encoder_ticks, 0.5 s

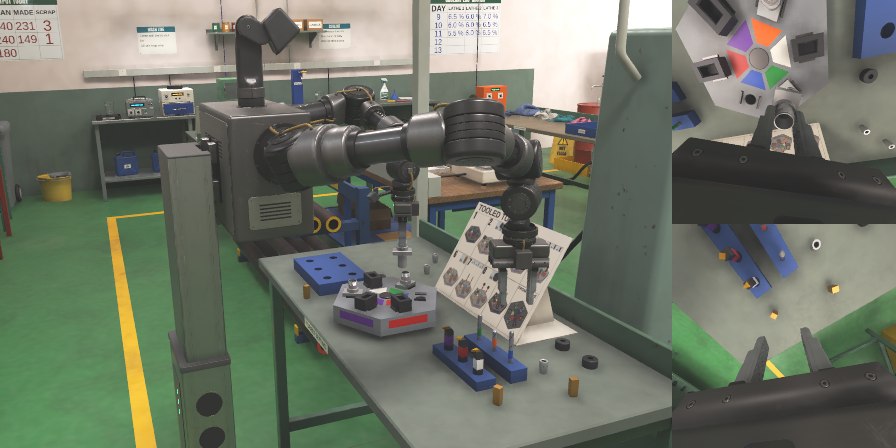R joints 115 58 -130 106 -68 7 -112, 470 -451 233, 0 0 -100, 92 -38 0, 44. L joints 98 12 -110 103 -70 4 -25, 483 91 201, 0 0 -100, 43 90 0, 24. Torso joints 897. Base. Camera -315 -1487 751, 34 90 -27, 93 -36 -2
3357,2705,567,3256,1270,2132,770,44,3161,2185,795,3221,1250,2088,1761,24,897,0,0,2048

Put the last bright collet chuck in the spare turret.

3357,2704,567,3259,1269,2131,773,44,3110,2035,781,3047,1269,2093,1692,0,898,0,0,2048
